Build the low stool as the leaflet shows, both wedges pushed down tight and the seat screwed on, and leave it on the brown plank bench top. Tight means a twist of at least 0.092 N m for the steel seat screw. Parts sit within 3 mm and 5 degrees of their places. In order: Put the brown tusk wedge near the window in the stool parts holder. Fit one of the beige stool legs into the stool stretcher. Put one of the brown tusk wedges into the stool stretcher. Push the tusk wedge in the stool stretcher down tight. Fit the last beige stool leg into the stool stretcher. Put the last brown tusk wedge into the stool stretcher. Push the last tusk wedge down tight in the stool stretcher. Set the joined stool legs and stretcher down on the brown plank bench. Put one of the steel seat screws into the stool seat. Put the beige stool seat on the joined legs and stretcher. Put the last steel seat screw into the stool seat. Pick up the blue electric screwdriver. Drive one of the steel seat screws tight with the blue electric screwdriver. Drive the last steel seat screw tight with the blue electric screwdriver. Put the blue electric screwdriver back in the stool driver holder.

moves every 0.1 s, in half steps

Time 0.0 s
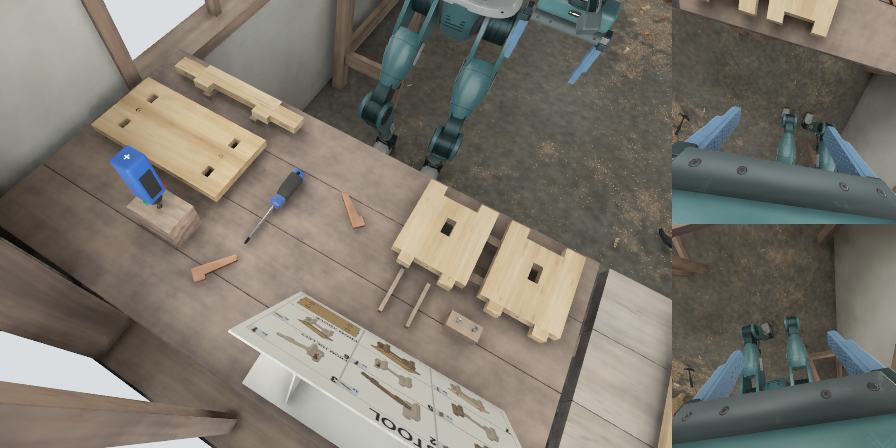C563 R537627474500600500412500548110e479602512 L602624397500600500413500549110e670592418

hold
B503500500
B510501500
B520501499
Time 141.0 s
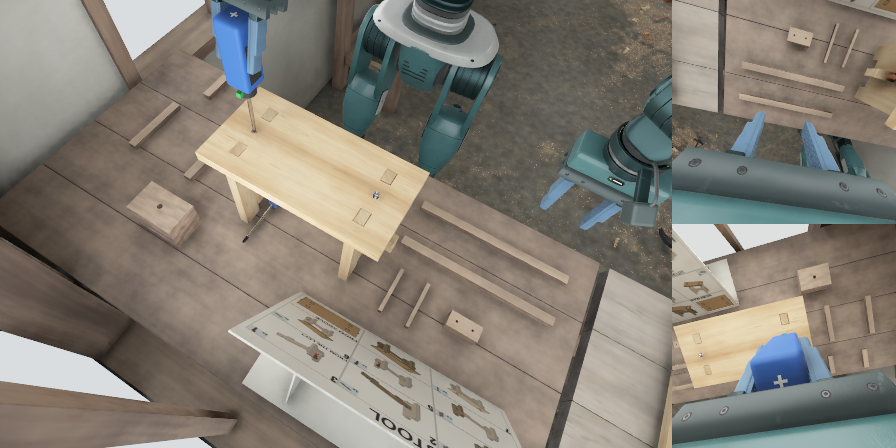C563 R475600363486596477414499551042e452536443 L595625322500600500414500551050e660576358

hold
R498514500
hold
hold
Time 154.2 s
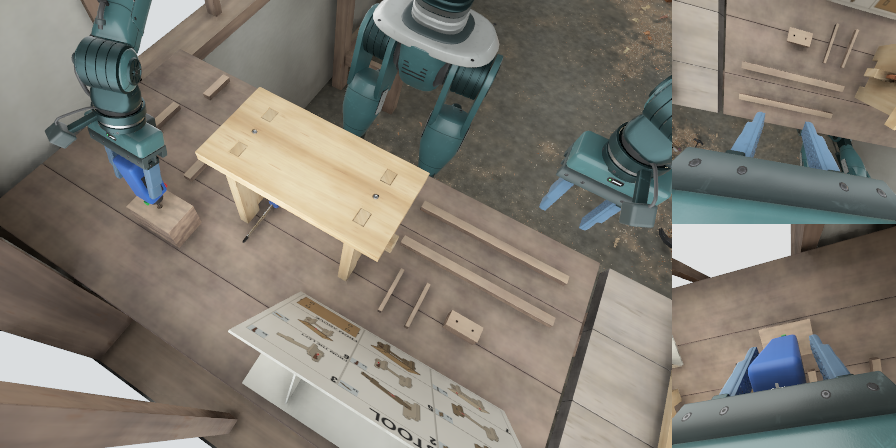C563 R427651342487597477414500551066e450574425 L595625322500600500414500551050e660576358

hold
hold
R500478502
R500454500
R500426500
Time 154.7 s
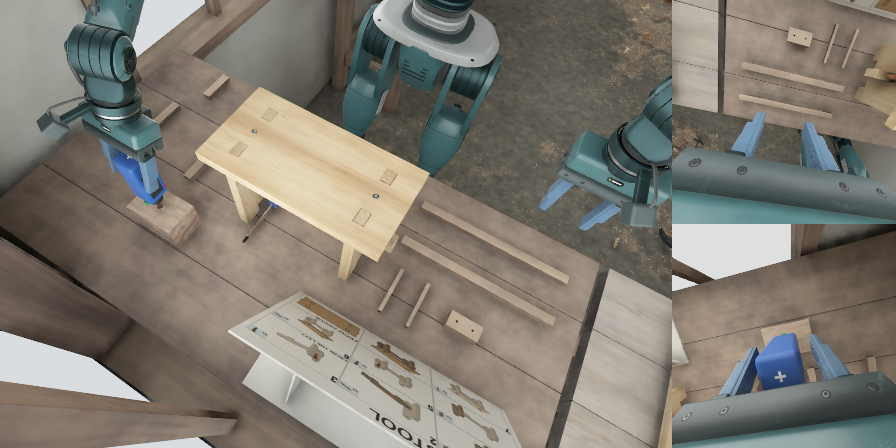C563 R427644342487596477414500550066e450572426 L595625322500600500414500551050e660576358

R500412504
R500408520e487442531
R500418540e478442550
R496444569e467450573
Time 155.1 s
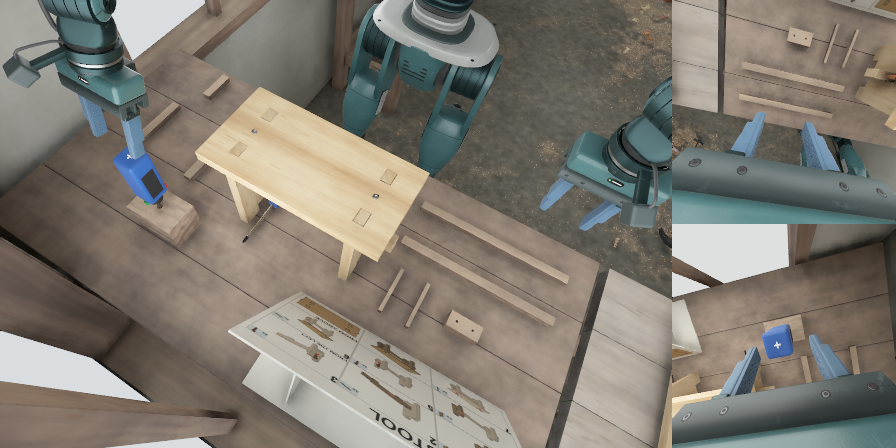C563 R427626348486596477414500550066e447561432 L595625322500600500414500551050e660576358

R496472591e460462592
R497490603500500500500
R500496604
R498496605e468510607
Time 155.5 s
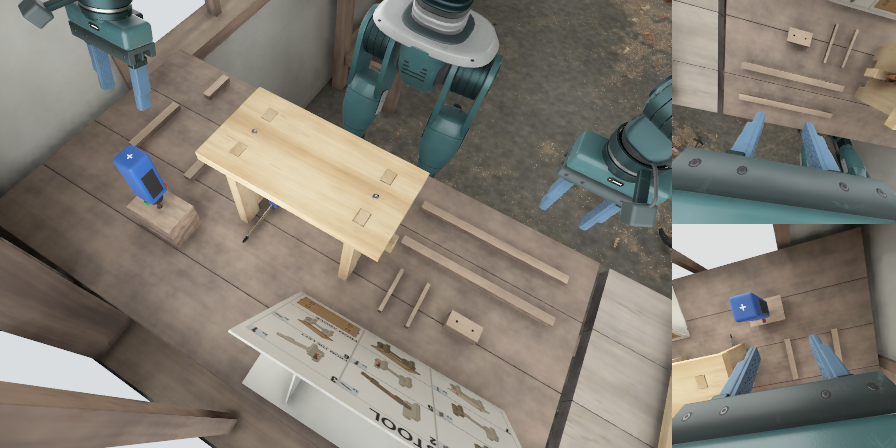C563 R427624367486596477414500550066e438555453 L595625322500600500414500551050e660576358

R498494605
R495494603
R496496593
R499498574
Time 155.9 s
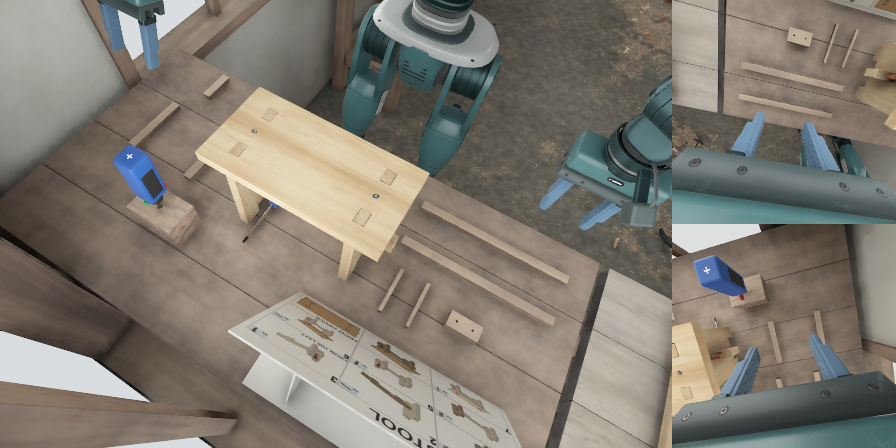C563 R426622389486596476414500550066e435559475 L595625322500600500414500551050e660576358

R499500552
R498500526
hold
hold
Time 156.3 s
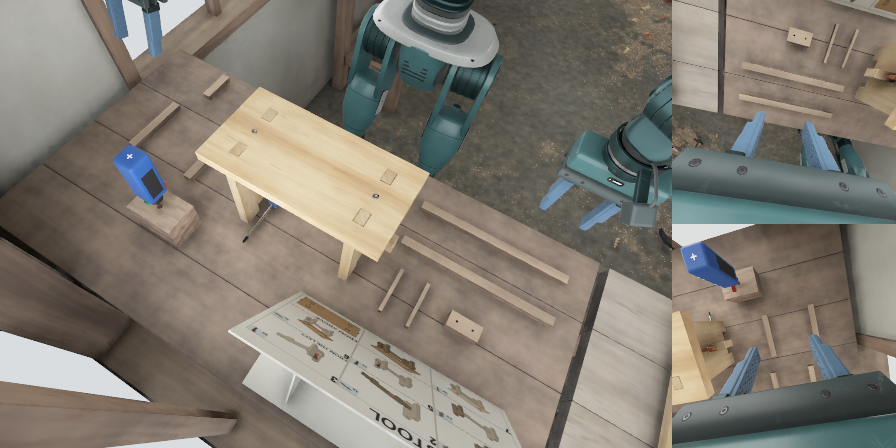C563 R426622394486596477414500550066e434561482 L595625322500600500414500551050e660576358

R500500500
hold
hold
hold
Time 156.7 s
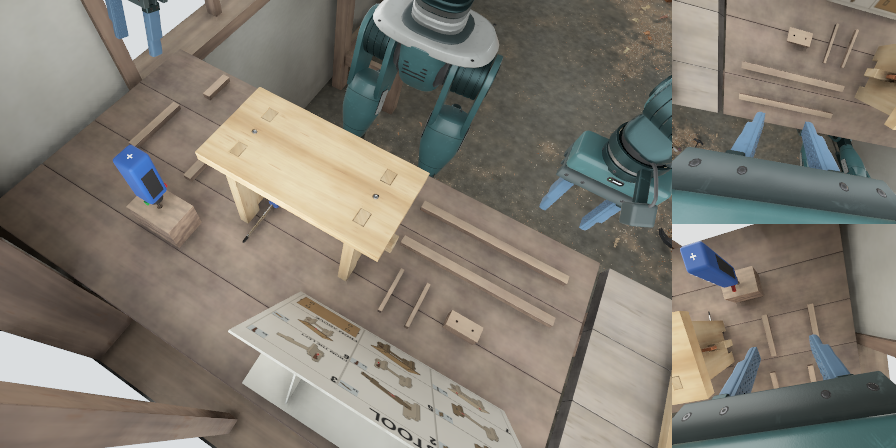C563 R426622395486596477414500550066e434561482 L595625322500600500414500551050e660576358

hold
hold
hold
hold
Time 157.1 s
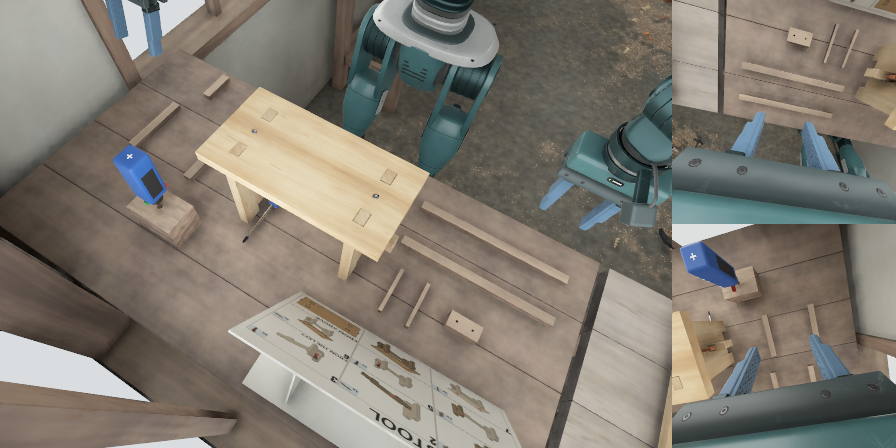C563 R426622395486596477414500550066e434561482 L595625322500600500414500551050e660576358

done
